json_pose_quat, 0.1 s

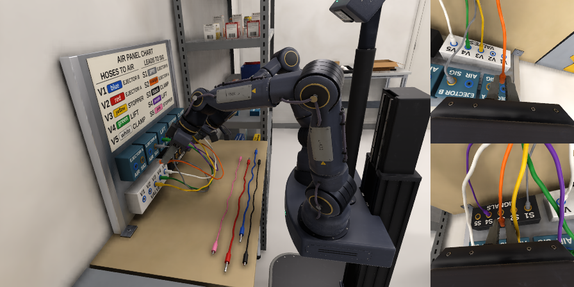R 563 -90 996, 69 -17 -70, 23 97 -1, 12. L 557 213 1070, 61 16 -78, -25 97 0, 12. Base. Camera 212 873 1441, 24 -88 -42, -97 -23 -7
{"right": {"position": [0.563, -0.090, 0.996], "rotation": [0.383, 0.106, 0.916, -0.049], "gripper": 0.012}, "left": {"position": [0.557, 0.213, 1.070], "rotation": [0.332, -0.119, 0.935, 0.042], "gripper": 0.012}, "base": [0.000, 0.000, 0.000]}

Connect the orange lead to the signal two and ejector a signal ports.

{"right": {"position": [0.586, -0.079, 0.958], "rotation": [0.382, 0.042, 0.923, -0.020], "gripper": 0.000}, "left": {"position": [0.583, 0.206, 1.072], "rotation": [0.339, -0.058, 0.939, 0.019], "gripper": 0.000}}
